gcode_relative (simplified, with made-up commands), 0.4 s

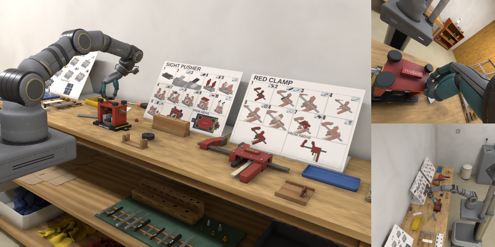R 499 99 115, 0 -1 -100, -84 54 0, 15, tips 13 26 104, 21 53 105, 4 54 105. Base. Camera -444 -924 422, 80 53 -28, 57 -82 7

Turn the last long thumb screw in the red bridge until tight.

G91 G1 X-0.4 Y-0.2 Z0.2 A-0.2 B0.1 C-41.2 S0.1
